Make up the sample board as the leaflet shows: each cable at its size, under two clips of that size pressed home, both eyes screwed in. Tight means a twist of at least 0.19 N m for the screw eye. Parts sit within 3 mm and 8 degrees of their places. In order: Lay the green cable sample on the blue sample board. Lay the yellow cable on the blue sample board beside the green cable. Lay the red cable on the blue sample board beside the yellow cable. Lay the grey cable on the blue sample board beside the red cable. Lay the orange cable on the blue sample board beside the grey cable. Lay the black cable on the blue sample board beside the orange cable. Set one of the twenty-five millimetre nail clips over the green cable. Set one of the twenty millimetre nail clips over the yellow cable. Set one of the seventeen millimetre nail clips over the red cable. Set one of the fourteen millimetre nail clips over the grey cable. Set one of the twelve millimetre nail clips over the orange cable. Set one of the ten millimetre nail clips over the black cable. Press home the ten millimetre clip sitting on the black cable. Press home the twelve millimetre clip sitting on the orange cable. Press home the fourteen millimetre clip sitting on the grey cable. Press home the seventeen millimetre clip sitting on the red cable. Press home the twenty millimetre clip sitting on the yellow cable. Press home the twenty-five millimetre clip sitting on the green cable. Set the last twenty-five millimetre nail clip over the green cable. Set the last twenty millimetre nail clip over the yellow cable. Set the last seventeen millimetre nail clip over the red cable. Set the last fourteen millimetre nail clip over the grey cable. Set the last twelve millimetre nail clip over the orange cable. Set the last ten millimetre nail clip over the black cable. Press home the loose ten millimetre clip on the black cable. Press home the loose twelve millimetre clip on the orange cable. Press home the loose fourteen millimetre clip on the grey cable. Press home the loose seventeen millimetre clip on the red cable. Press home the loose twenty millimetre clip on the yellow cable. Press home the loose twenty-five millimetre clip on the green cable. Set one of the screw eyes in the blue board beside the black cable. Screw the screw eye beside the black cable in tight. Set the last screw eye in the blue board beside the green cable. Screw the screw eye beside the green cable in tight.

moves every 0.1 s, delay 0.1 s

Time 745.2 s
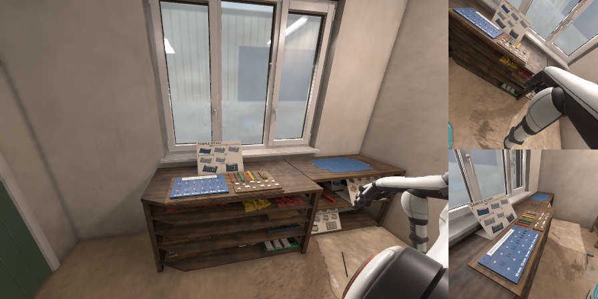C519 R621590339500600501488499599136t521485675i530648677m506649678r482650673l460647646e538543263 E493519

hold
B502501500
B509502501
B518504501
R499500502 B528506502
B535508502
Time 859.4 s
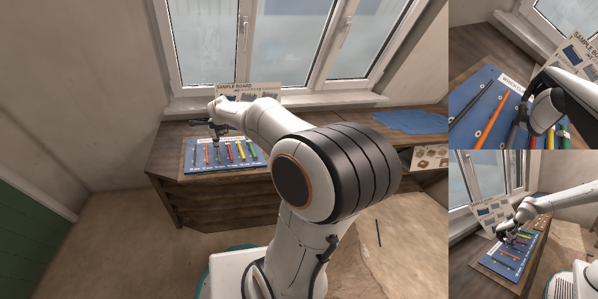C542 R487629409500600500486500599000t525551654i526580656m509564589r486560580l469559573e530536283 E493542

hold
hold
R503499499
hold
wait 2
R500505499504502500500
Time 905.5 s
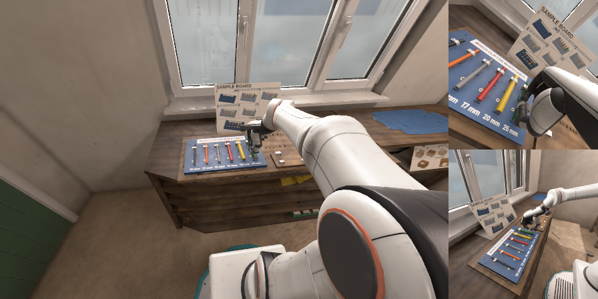C542 R533623393500600500486500599001t525550654i526581657m509564589r486560579l469559572e535535261 E493542

R501511499
R500514499
R500513499
R500509499
R501504499
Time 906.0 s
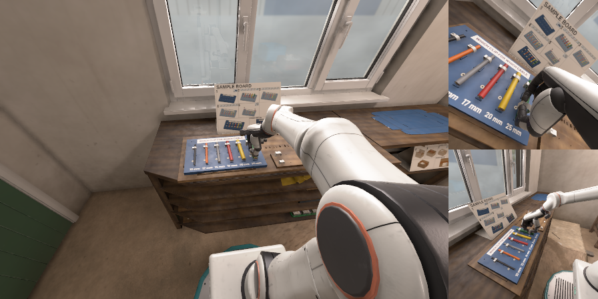C542 R534629393500600500486500599001t525550654i526581657m509564589r486560579l469559572e535535262 E493542

R500503499
R500503500
R500503500
R500503500
hold
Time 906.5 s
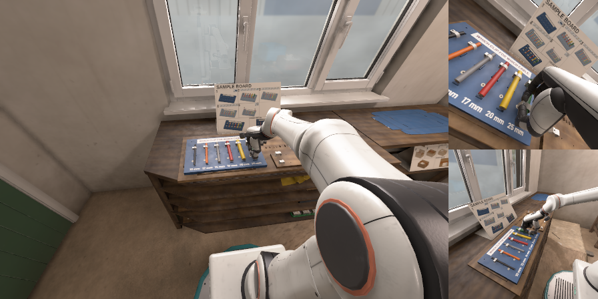C542 R534631392500600500486500599001t525550654i526581657m509564589r486560579l469559572e535535263 E493542

hold
hold
Rt500503499i501497499
Rt500501500i500499500
Rt500499500i500501500
Rt500498500i499502500
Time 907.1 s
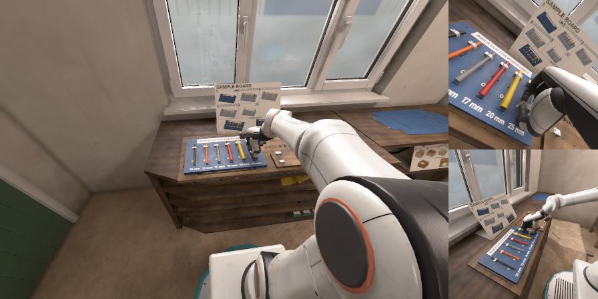C542 R533632393500600500486500599002t524550655i526582657m509564589r486560579l469559572e535535263 E493542

Rt500498499i500502499
Rt500497499i499503499
Rt500497500i500503500
Rt500498500m500498506r500497504l500500503
Ri500502500m500497510r500497509l500499505
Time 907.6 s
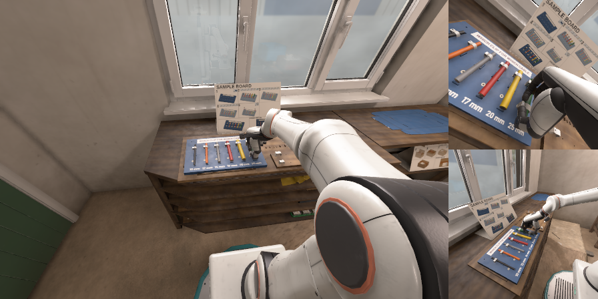C542 R533632393500600500486500599008t524546654i525586656m509564589r486560580l469559572e535535263 E493542

Rm500497511r500497509l502495506
R501495499m500500509r500499504l501497507
R501488499m500501506r500500503l500500504
R509486500m500500503r500500503l500501504
R523489501m500500502
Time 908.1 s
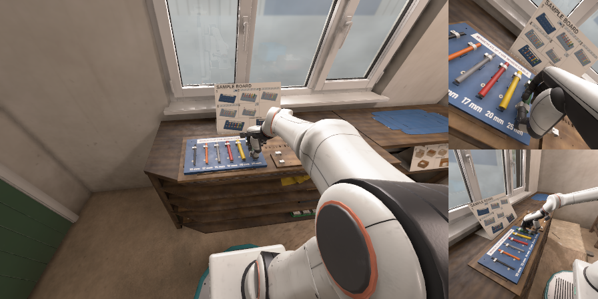C542 R534628392500600500486500599008t524545654i525588656m509562603r486557589l469557581e535535262 E493542

R537494502r500500503
R545497502m500501501r500500503l500499502
R549500502
R548500502l501499501
R540502501
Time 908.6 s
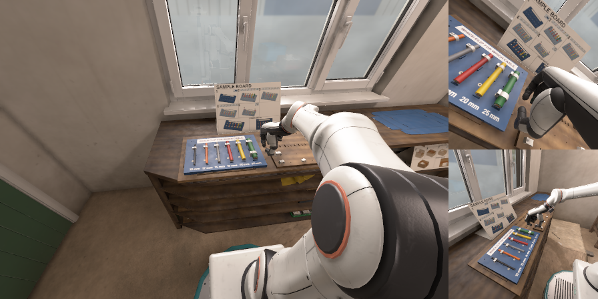C542 R556626394499600500486500599008t524545654i525588656m509562605r486557594l469555584e536535268 E493542

R527505501
R513506500
R504503499
hold
R500499500
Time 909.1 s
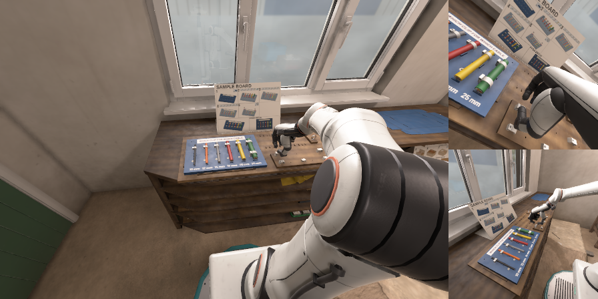C542 R566628394500600500486500599008t524545654i525588656m509562605r486557594l470555584e537535271 E493542

hold
R500503500
R500509500
R500514499
R500515499
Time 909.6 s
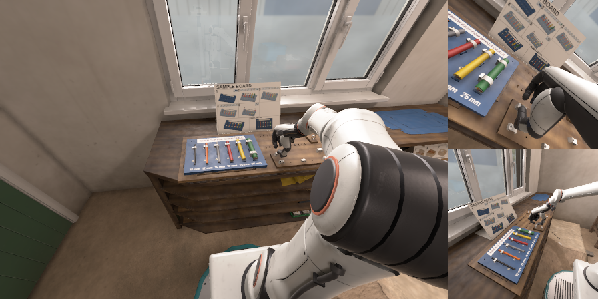C542 R567631395500600500486500599008t524545654i525588656m509562605r486557594l470555584e538535273 E493542

R500511500
R500505500
hold
hold
R500499499t500503500i500497500
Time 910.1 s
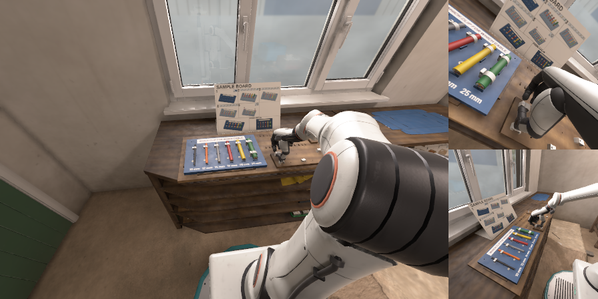C542 R567635395500600500486500599008t524545654i525588656m509562605r486557594l470555584e538535274 E493542

Rt500505500i500495500
hold
Ri501495500
Rt500502500i501495500
Rt500498500i500499500
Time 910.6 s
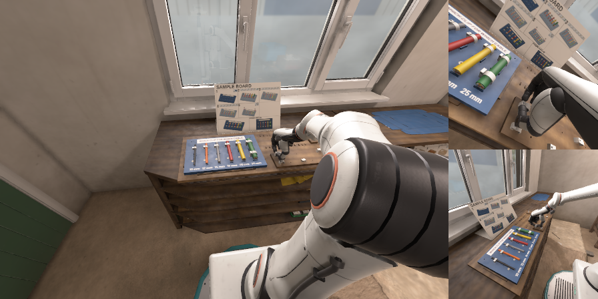C542 R567635395500600500486500599001t524550654i526582657m509562605r486557594l470555584e538535274 E493542

Rt500500499i500499498r499501499l500500499
Rt501503498i501497497m500500496r500500496l500501497
Rt501506497i501495497l501500496
Rm500500495r500500496l501501496
Rt500506498i500495498m500500495r500500496l501501496
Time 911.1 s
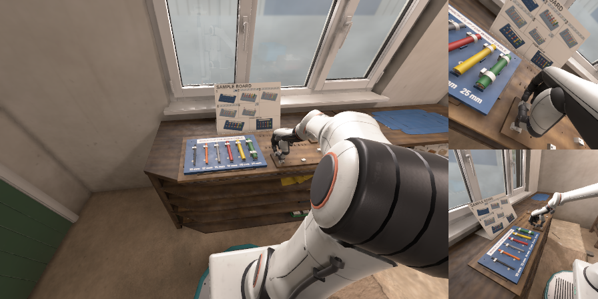C542 R567635395500600500486500599000t525550653i526581655m509562601r486557590l470556581e538535274 E493542

Rr500500496
Rt501505499m500500496r500501496l500501497
R500498500i501494498m500500496r500501496l500501497
R500492500t501505498m500500496r499501496l500501497
R500484499t501506498m500500496r499501496l500501497
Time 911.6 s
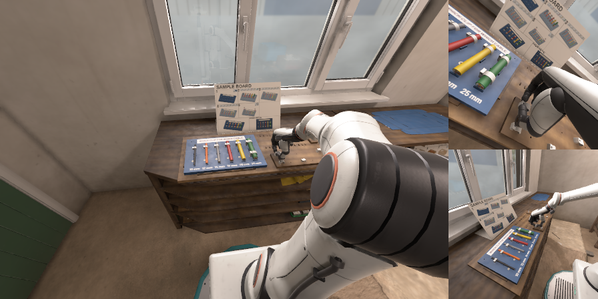C542 R567634395500600500486500599000t525551654i526581656m509562594r486557584l470558576e538535273 E493542

R497473499m500500496l500501497
R491468499
R475475498m500502498r500502498l500501498
R459488497
R451496497
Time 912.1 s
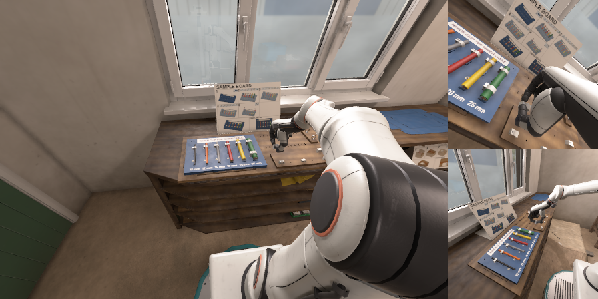C542 R556622394500600500486500599000t525551654i526581656m509564590r486559580l469559572e535535266 E493542

R450499496m500500499r499502499
R449499496
R449499496
R451500496
R454503496
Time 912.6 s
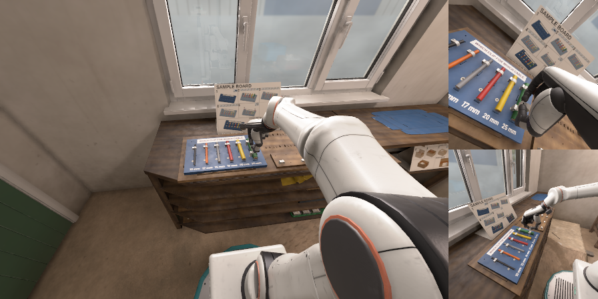C542 R528621391501600500486500599000t525551654i526581656m509564589r485561579l469560572e536535259 E493542

R469509497
R485515498
R496511499
hold
hold
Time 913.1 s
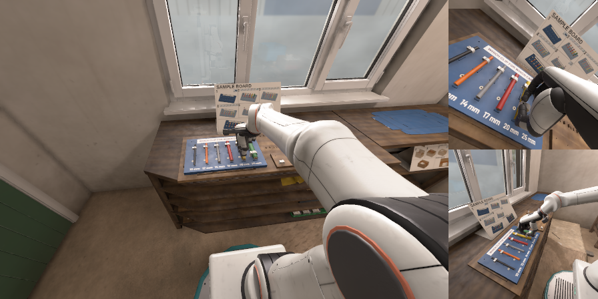C542 R519626391500600500486500599000t525551654i526581656m509564589r485561579l469560572e536535259 E493542

hold
R500504500
R500509500
R500511499
R500509499
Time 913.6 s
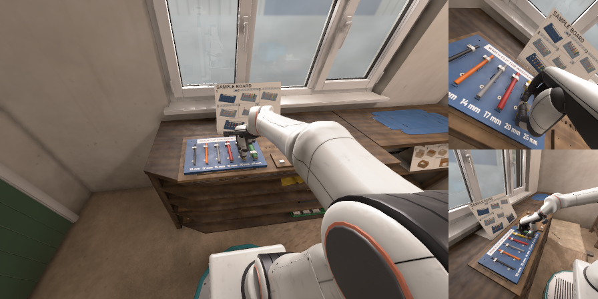C542 R519629391500600500486500599000t525551654i526581656m509564589r485561579l469560572e536535260 E493542

R500506500
R500504500
R500502500
R501502499
R501503499
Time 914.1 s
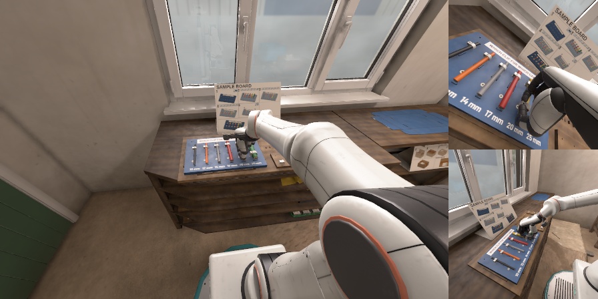C542 R519632391500600500486500599000t525551654i526581656m509564589r485561579l469560572e536535261 E493542

R500503500
R500502500
hold
hold
hold
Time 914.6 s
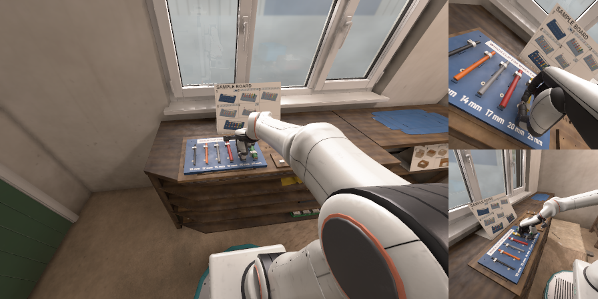C542 R519633391500600500486500599000t525551654i526581656m509564589r485561579l469560572e536535261 E493542

Rt500503499i500497499
Rt499500500i500499500
Rt500499500i500501500
Rt500498500i500502500
Rt501498499i500503499
Rt501497500i500503500
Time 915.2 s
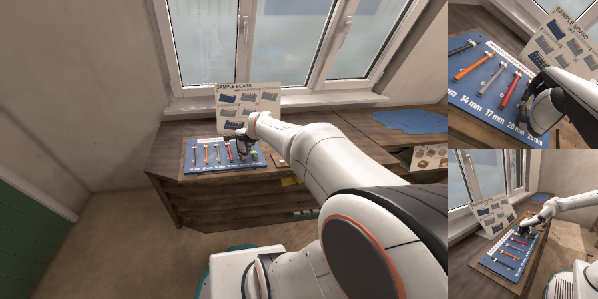C542 R519633391500600500486500599003t524549654i526583657m509564589r485561579l469560572e536535261 E493542

Rt500497500i499504500m500500502r500499501l500499501
Rt500499500m500499508r500498506l501498505
Rt499500500r500498505l500498504
Rm499500508r500498510l501498508
R500495500t500500501m499500508r500499506l500499505
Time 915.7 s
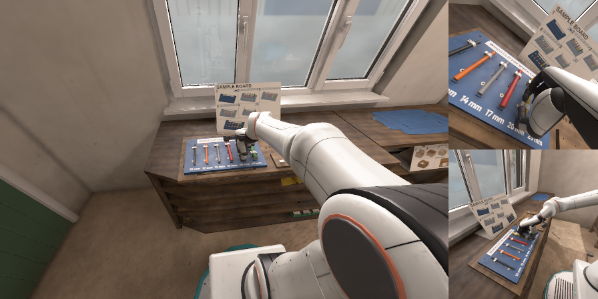C542 R519633391500600500486500599007t525546654i525587657m509563596r485559584l469557576e536535261 E493542

R500488500m500500503r500500505l501500504
R510484500m500500503r500500503l501500502
R526486502m500500503r500500503l501500502
R540492504m500499505l500500502
R548497504m500500503r500499502l500500502
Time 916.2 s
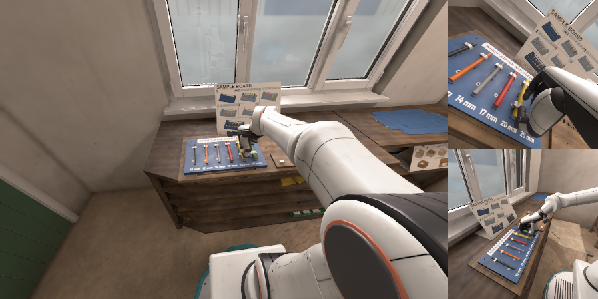C542 R527627392500600500486500599007t525546655i525588657m509562603r486558592l469557582e536535260 E493542

R552500504m500500502l501499502
R553499505l501499501
R552500505l501499501
R553500505
R553500505
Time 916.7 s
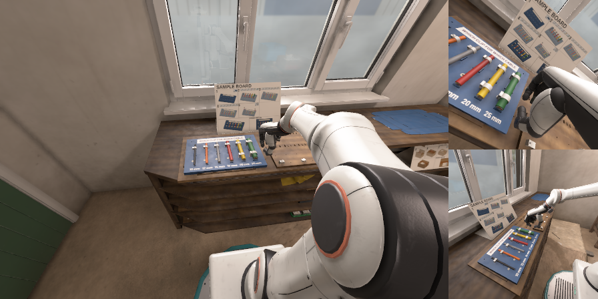C542 R555627395499600500486500599007t525546655i525588657m509562605r486557594l470556584e536535269 E493542

R553500505
R552500504
R552500504
R552500505
R553500505
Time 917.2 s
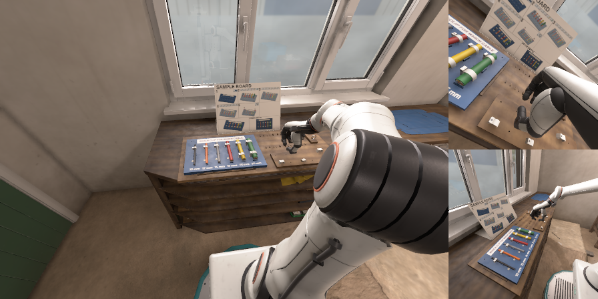C542 R584627398499600500486500599007t525546655i525588657m509562605r486557594l470555585e544536282 E493542

R553500505
R552499505
R551499505
R551500504
R543503503
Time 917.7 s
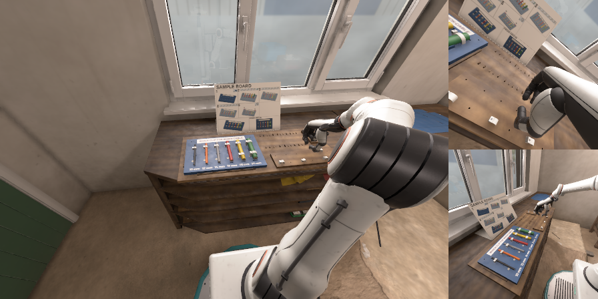C542 R613627401499600500486500599007t525546655i525588657m509562605r486557594l470555585e559542294 E493542

R528506502
R514506501
R504503500
hold
hold
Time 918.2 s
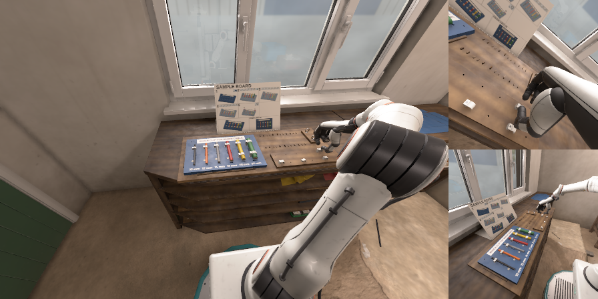C542 R624630402500600500486500599007t525546655i525588657m509562605r486557594l470555585e564545297 E493542

hold
hold
R498498500
hold
hold
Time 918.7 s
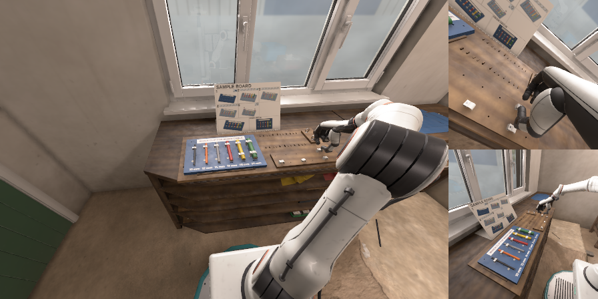C542 R624629403500600500486500599007t525546655i525588657m509562605r486557594l470555585e564545297 E493542

hold
R499506499
R499513499
R499515499
R499513499
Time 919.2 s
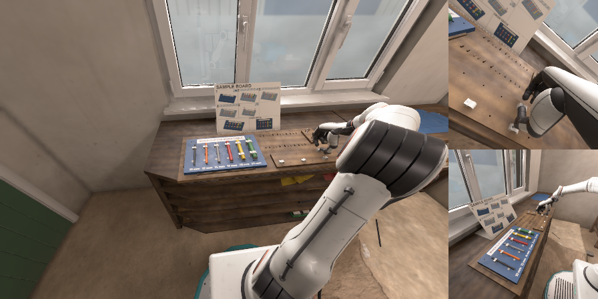C542 R624634402500600500486500599007t525546655i525588657m509562605r486557594l470555585e564545298 E493542

R499507499
hold
hold
Rt500503500i501497500
Rt500505500i501495500
Ri501495500
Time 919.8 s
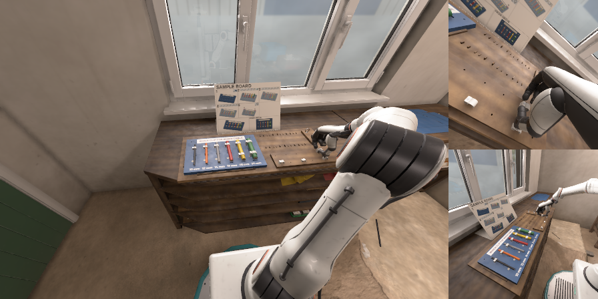C542 R624636402500600500486500599004t525549655i526585657m509562605r486557594l470555585e564545298 E493542

Rt499503500i500495500
Rt500499500i500498500
Rt500500499i500498499m500500499l500500499
Rt501503497i501496497m500500496r500501496l500501497
Rt501506497i501494497m500499495r500500496l501501496
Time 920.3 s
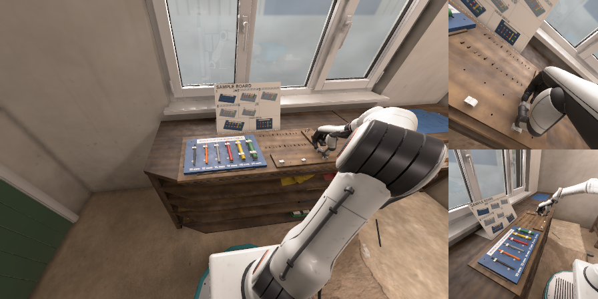C542 R624636402500600500486500599000t525550654i526582656m509562604r486557593l470556584e564545298 E493542

Rm500500495r500500496
Rt501506498m500500495r500500496l501501496
Ri501495498m500500495r500500496
Rm500500496r500501496l501501497
Ri501494498m500500496r500501496l500501497
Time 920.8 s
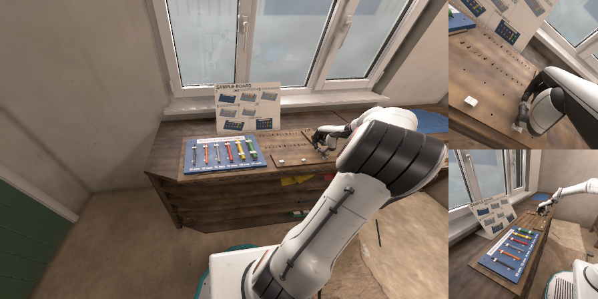C542 R624636402500600500486500599000t525551654i526581656m509561596r486557586l470557578e564545298 E493542

R500498499m500500496r500501496l500501497
R500491499
R499483500i501494497m500501497r500501497l500501497
R496472499
R489466499m500502498r500502498l500501498
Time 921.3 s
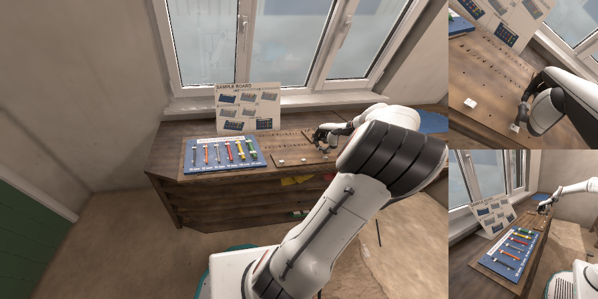C542 R623629402500600500486500599000t525551654i526581657m509562591r486558581l469559573e563544297 E493542

R472474497
R456487495m500501498r499502498
R448496494
R446498494
R446499493
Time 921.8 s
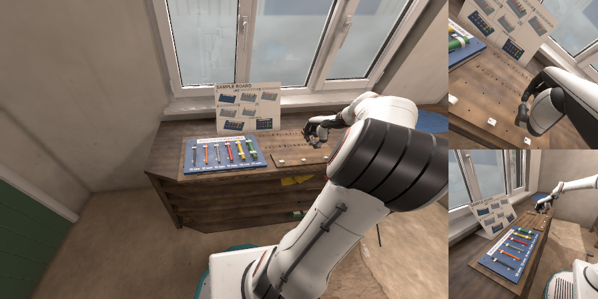C542 R601622400501600500486500599000t525551654i526581656m509564589r486560580l469560572e550538286 E493542

R447499493
R447499494
R447499494
R447499494
R447499494
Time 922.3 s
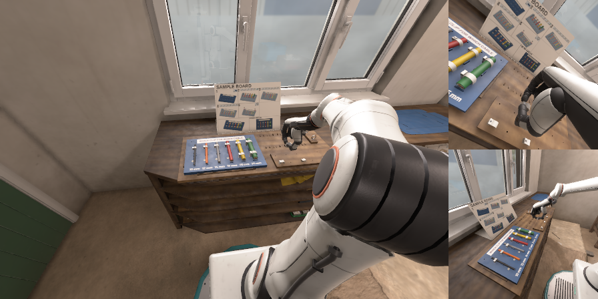C542 R571622396501600500486500599000t525551654i526581656m509564589r486560580l469560572e538535273 E493542

R448499494
R447499494
R448499494
R447500494
R447500494
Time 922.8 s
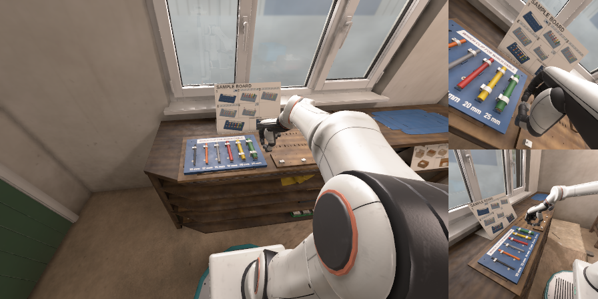C542 R542622393501600500486500599000t525551654i526581656m509564589r486560580l469560572e535535261 E493542

R448499495
R448499495
R447499495
R448501494
R452503494
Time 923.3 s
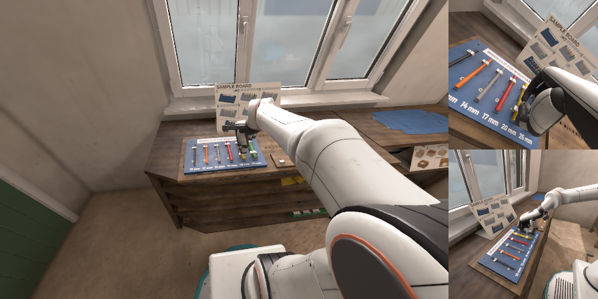C542 R513622390501600500486500599000t525551654i526581656m509564589r486560580l469560572e537535258 E493542

R468510496
R486516498
R496513499
hold
hold
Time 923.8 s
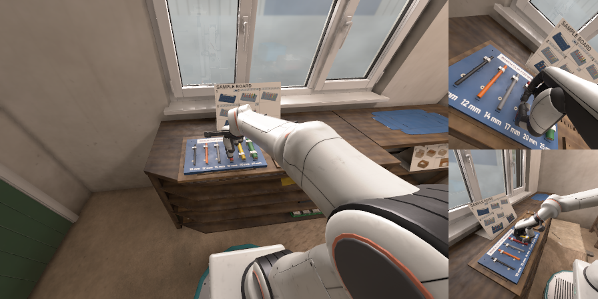C542 R504627388500600500486500599000t525551654i526581656m509564589r486560580l469560572e538535260 E493542

hold
hold
hold
R502500500
hold
R502500500
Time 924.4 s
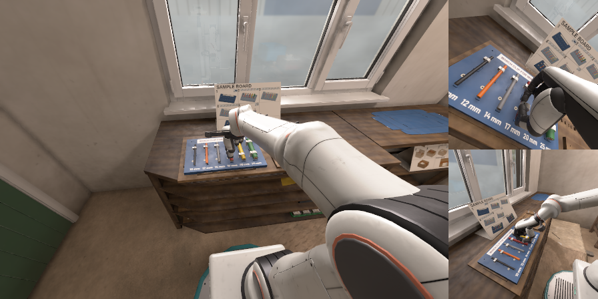C542 R504628388500600500486500599000t525551654i526581656m509564589r486560580l469560572e538535260 E493542

hold
hold
R500507500503502500500
R500514500506503500500
R500512499505502500500
